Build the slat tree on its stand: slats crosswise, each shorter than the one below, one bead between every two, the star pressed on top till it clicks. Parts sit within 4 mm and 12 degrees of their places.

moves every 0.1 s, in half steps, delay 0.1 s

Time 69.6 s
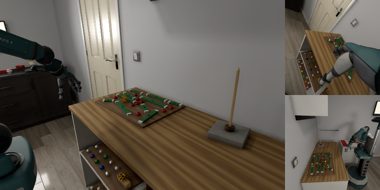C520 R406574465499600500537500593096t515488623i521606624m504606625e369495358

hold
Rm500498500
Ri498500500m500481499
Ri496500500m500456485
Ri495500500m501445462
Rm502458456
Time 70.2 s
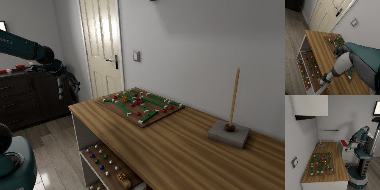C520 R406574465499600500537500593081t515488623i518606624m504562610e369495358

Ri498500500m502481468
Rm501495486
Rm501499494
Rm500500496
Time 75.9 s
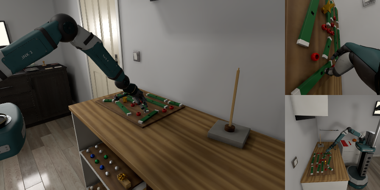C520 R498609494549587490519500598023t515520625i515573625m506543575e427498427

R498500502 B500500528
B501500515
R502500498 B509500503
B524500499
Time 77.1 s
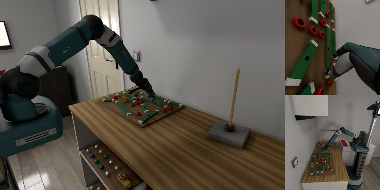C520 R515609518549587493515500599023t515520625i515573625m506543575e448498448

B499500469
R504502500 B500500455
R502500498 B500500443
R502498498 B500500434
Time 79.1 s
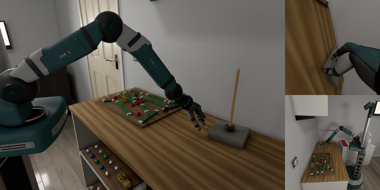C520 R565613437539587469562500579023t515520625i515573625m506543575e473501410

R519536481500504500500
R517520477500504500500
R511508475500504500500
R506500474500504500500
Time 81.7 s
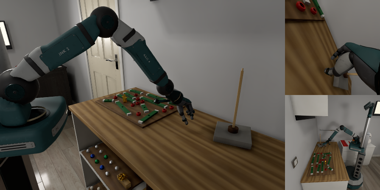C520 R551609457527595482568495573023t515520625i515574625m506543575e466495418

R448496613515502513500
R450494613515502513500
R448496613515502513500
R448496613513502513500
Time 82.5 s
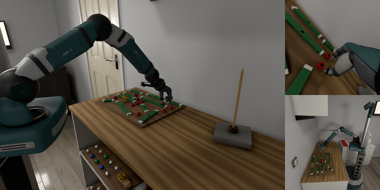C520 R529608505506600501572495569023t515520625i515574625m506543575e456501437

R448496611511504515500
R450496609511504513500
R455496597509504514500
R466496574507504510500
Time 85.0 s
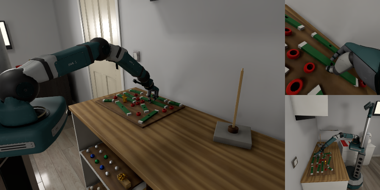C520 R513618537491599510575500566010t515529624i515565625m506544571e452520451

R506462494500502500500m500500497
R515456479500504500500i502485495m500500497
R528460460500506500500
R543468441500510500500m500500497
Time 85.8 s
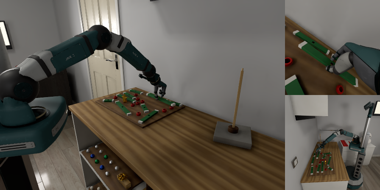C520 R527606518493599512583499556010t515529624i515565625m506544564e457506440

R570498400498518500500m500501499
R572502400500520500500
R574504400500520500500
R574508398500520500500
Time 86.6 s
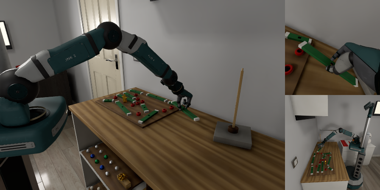C520 R556610479495599514595500532010t515529624i515565625m506545563e470508424

R524550465500506500500
R513544481
R506530494498498498500
R500514498494490496500
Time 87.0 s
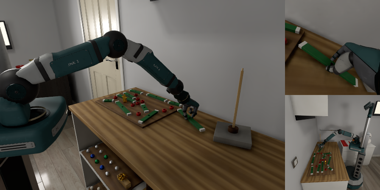C520 R560620473496599513596501528010t515529624i515565625m506545563e474515423

R498502502486480493500
R498500504479468491500
R498500504473460488500
R496500504471456484500
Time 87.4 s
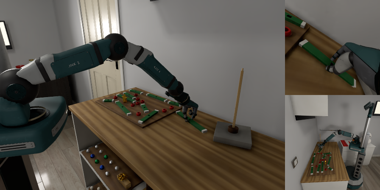C520 R560621473500600501589500545010t515529624i515565625m506545563e473516424

R494502504473454482500
R494502504473454478500
R494504504475454475500
R494504502476456471500
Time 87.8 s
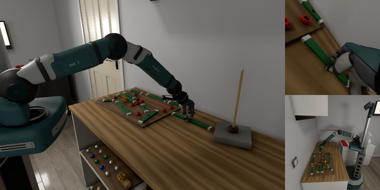C520 R560621474518597484569500573010t515529624i515565625m506545563e472515425

R492504500478458469500
R492506500478460465500
R492506500480462461500
R492508498482466459500
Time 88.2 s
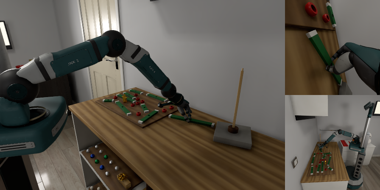C520 R560621474546586478544500590010t515529624i515564625m506545563e471512426

R492508498483470455500
R494508498485474453500
R494508500487478457500
R494506500492486466500
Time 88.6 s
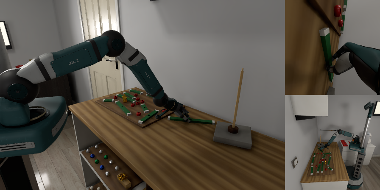C520 R559621474575563482523500597010t515529624i515564625m506545563e471515428

R496496498497492478500
R500478498497496488500
R504454498500500496500
R514432493500502502500
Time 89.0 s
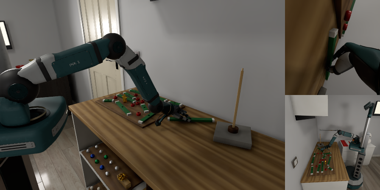C520 R559618474584551485517500598009t515530624i515564625m506545563e470513427

R523416489500504504500
R533402484500506504500
R539390480500508506500
R541384478500508506500
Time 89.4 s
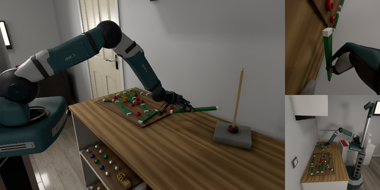C520 R564600471583554482521500598009t515530624i515564625m506545563e466499422

R543382476502508506500
R545382473502508506500
R546384469500508506500
R546386465500510504500
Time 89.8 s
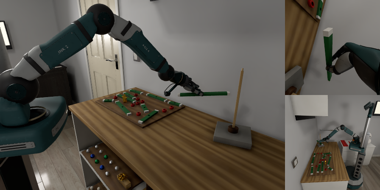C520 R573575466579557478527501596009t515530624i515564625m506545563e462489416

R548388461502510504500
R550390457502512506500
R551394449500512506500
R553402439500512504500
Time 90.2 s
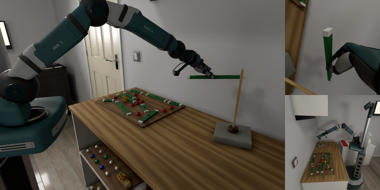C520 R583551458575561472534501594008t515531624i515563625m506545563e461485411

R552416429500514504500
R549440419500516504500
R543466419500514502500
R532488432500512500500
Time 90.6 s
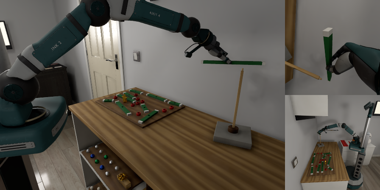C520 R594536442569563465543502590008t515531624i515563625m506545563e465487406

R519500453
R509504475500504500500
hold
R500500496
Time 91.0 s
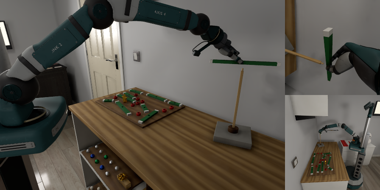C520 R597535434567563462547502588008t515531624i515563625m506545563e466488404

hold
R500506500500500498500
R502520500t502514495i502488496
R502532500502500498500
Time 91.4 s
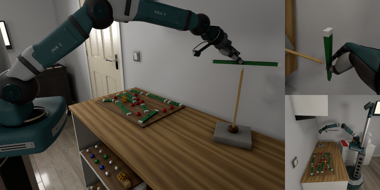C520 R598536434568563462547501588008t515531624i515563625m506545563e466488404

R500530500
R500524500
R500522500500500500500
R500526500
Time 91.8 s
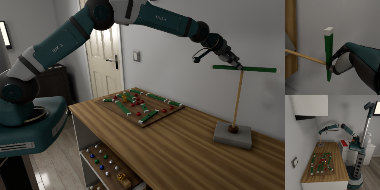C520 R598542434568563463548501588007t516532624i515564625m506545563e467489404

R498542502
R500560502
R500582502
R500596502
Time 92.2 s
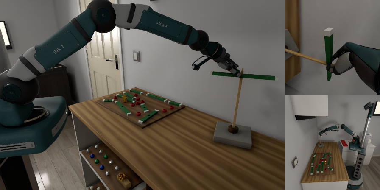C520 R598552434568563463548501588009t515530624i515564625m506545563e469492404

R498606502
R498606502
R500604502
R500604502
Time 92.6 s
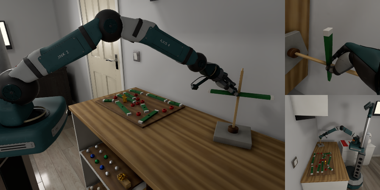C520 R598575434568563462548501588010t515529624i515564625m506545563e474502406

R500604502
R500604502
R500600502
R498588502
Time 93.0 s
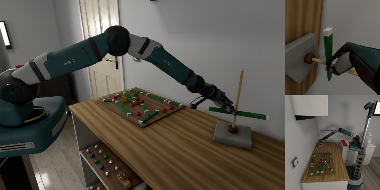C520 R598597433568563462548501588010t515529624i515564625m506545563e479515407

R500562502
R500534502t501510497i501492498
R500512502t500502500i500499500
Rt500498500i500502500
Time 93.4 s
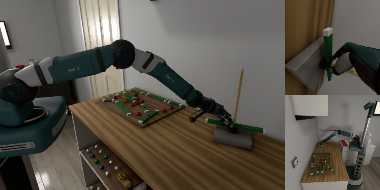C520 R598608434568563462548501588011t515528624i515564625m506545563e481521408

Rt500497500i500504500
R500500500t500493500i500508500m500500502
Rt500493500m500499506
Rm500500506
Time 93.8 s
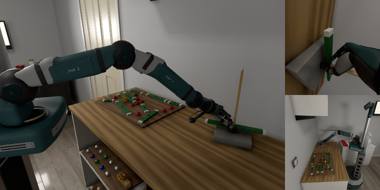C520 R598608434568563463548501588019t515523624i515570625m506545564e481521408

Rt500498500m500500506
Rm500500506
Ri500501500
hold
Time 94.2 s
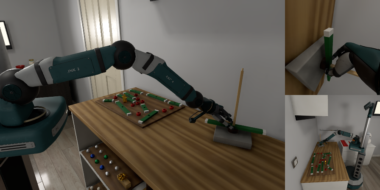C520 R598608434568563463548501588024t515519624i515573625m506544572e481521408

hold
hold
R488486507500498500500
R475474513
R459470522500496500500
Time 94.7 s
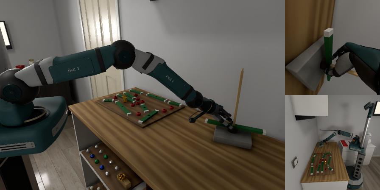C520 R596607435569563463547501588024t515519624i515574625m506544574e480517408

R444478529500494500500
R424482542500490500500
R409482553500488500500
R399484558500486500500
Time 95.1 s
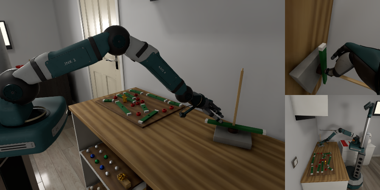C520 R583602442571562467542500591024t515519624i515574625m506544574e474504412

R393488560498484500500
R393488560498484500500
R393488562500484500500
R392490566500482500500
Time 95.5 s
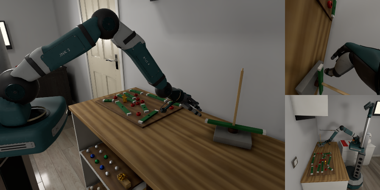C520 R560599455575562475531501595024t515519624i515574625m506544574e464492417

R392492568500480500500
R394494568500480500500
R394494568500480500500
R394494570500478500500
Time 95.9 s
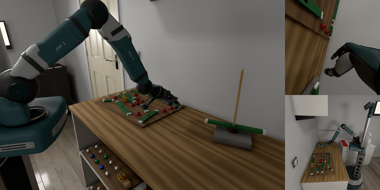C520 R537597469578561486517500599024t515519624i515574625m506544574e455485423

R394494574500478500500
R394496576500476500500
R394498578500476500500
R398500578500476500500
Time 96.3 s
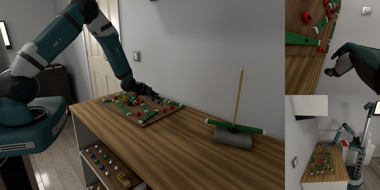C520 R515596485579561499500501600024t515519624i515574625m506544574e445481429

R398502578500476500500
R398502580502474500500
R399504584502474500500
R401506586500474500500
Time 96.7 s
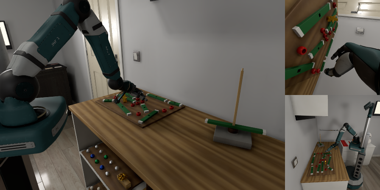C520 R494596501579560514482500598024t515519624i515574625m506544574e437481437

R403508586500474500500
R405510588502476500500
R407512589502476500500
R407514591500476500500
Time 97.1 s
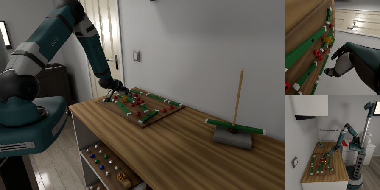C520 R474598519575560528465500594024t515519624i515574625m506544574e429485445

R409516593500478500500
R413518595502480500500
R417522597502480500500
R423524597502482500500
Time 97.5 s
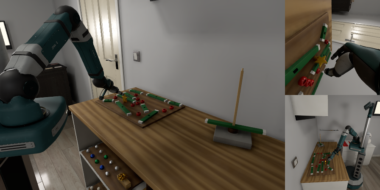C520 R456601539570559539451500587024t515519624i515574625m506544574e421492454

R429526592502484500500
R444522573500488500500
R461514552500492500500
R482506527
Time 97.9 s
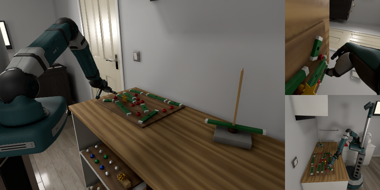C520 R443606557566559546443501582024t515519624i515574625m506544574e416501460

R492502508
R496500500
R496500500
hold
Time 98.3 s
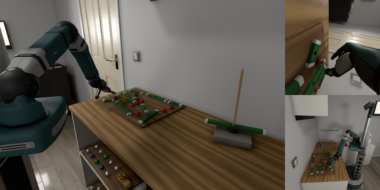C520 R442607559566559547442500581024t515519624i515574625m506544574e416502461

R506510506
R515524509
R519536511500502500500
R517538511
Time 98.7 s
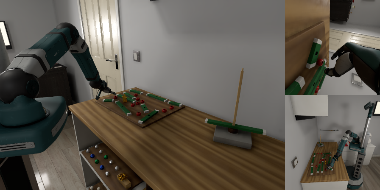C520 R444610561566559546442500582024t515519624i515574625m506544574e417507463

R510536507
R504528502
R500516500502500500500
R500506498t500506500i500496500
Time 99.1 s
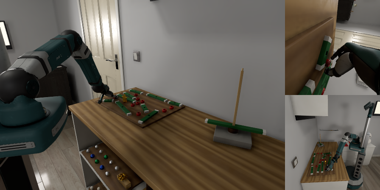C520 R445617562566559546443500582024t515519624i515574625m506544574e418512465

R500502500500500500500t500512500i500489500
R500502500t500512500
R500502500t500504500i500495500
Rt501504499i501497499
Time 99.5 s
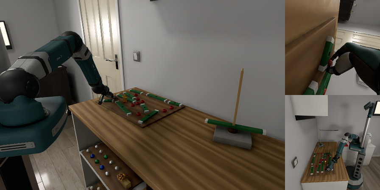C520 R445618562567559546443500582012t514528625i515566625m506544574e418513465

Rt502509497i502491497m500500497
Rt502515496i502486496
R500498498t502514496m500500497
R498484498i502486496m500500497
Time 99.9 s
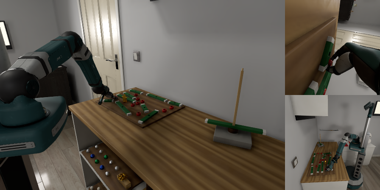C520 R445618562567559546443500582010t515529624i515565625m507544571e418512465

R502466500t501514496m500500497
R522452497500504500500m500500497
R545446489500508500500m500500497
R571440484500512500500
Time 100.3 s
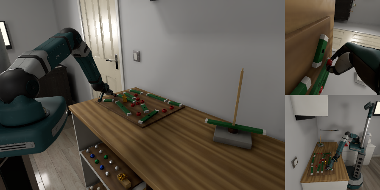C520 R448610561567559545444500583010t515529624i516565625m507544568e419506462

R589436479500514500500t502514496m500500497
R601434474500516500500
R604434468500518500500
R606436458500518500500m500501498
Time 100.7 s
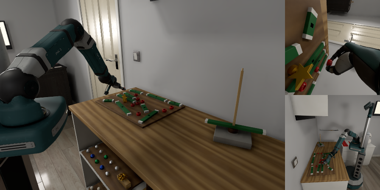C520 R467597557572559538454500589010t515529624i516565625m507544565e426497455

R607438448500518500500
R607442440500518500500
R602446436500518500500
R600448432500518500500
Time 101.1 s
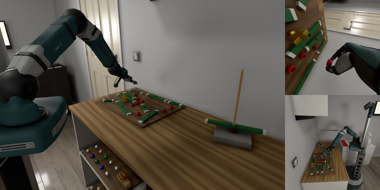C520 R489584545576559528466500594010t515529624i516565625m507545563e433489446

R600450426500520500500
R598452422500520500500
R598452420500520500500
R595454418498520500500
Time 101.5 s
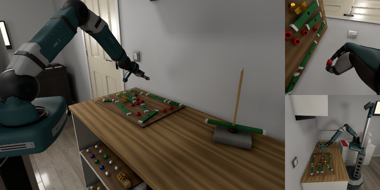C520 R510574530579559517479499598010t515529624i516565625m507545563e438482437

R593458417498520500500
R593458415500520498500
R591458411500520498500
R589460409500520500500
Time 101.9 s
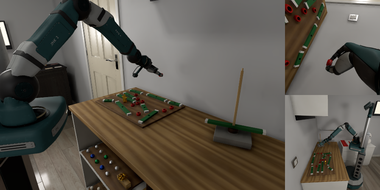C520 R529564512581558505494500600010t515529624i516565625m507545563e442478428

R589460409500520500500
R589462409500520500500
R589462407500520500500
R587462405500520500500
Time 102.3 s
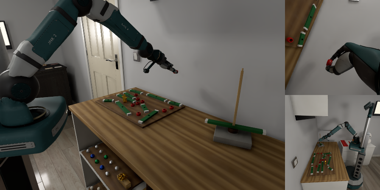C520 R548556493581559493508500600010t515529624i516565625m507545563e446476420

R587462405500520500500
R585464403500520500500
R585466403500520500500
R582466401500518498500
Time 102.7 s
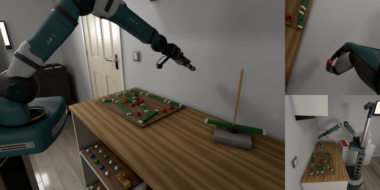C520 R566548473579559482523500597010t515529624i516565625m507545563e452477414

R582466401498518498500
R582468401498518500500
R580468401500518500500
R578468401500518498500
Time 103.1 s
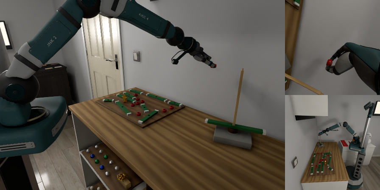C520 R583541453575559471536500593010t515529624i516565625m507545563e458481408

R575470406500516498500
R558476425500512500500
R539484448500510500500
R520492471
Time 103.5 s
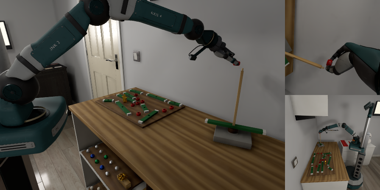C520 R597536435572559463545500589010t515529624i516565625m507545563e465486404

hold
hold
hold
R500514498500500498500
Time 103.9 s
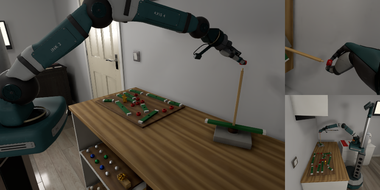C520 R599535433572559462547500588010t515529624i516565625m507545563e465487403

R502528498
R502532500
R502526500
R500520500
